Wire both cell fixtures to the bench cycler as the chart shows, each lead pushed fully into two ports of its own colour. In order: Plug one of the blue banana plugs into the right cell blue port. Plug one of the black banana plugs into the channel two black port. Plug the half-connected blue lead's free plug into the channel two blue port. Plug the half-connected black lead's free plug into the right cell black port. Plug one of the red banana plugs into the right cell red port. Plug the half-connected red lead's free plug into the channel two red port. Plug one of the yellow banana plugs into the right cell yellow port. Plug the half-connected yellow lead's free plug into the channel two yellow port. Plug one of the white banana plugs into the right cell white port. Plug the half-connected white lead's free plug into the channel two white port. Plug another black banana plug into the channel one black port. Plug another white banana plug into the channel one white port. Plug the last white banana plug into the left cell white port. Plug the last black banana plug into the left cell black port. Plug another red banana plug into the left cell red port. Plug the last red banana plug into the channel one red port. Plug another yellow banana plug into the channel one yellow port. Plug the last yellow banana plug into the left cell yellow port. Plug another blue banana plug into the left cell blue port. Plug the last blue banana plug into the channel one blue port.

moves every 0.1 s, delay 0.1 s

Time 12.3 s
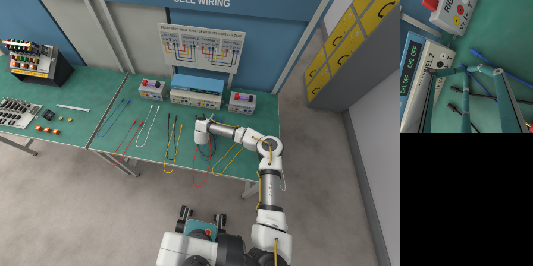C562 R519744407528559576480581445007t500490699i510503698m491503698e567658313

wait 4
R499499499
hold
R499497499
R499496499
R499492499
R499489499
R499483499
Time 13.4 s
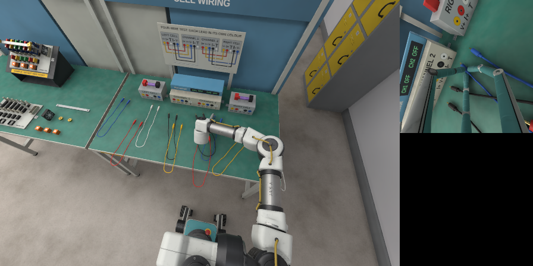C562 R519743407528559576480581445007t500490699i509504699m491504699e568657313

R500480499e501488500
R500484500
R499491499
hold
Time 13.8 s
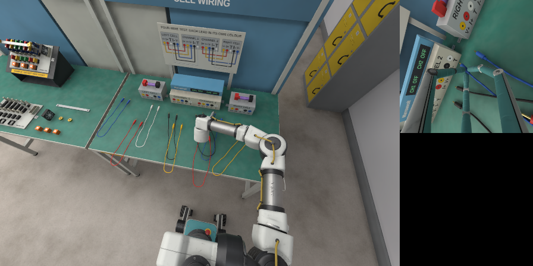C562 R519737407528559576480581445007t500491699i509504699m491504699e568653313

hold
R501496503507501497500
R502493507514501494500
R503491510520500492500
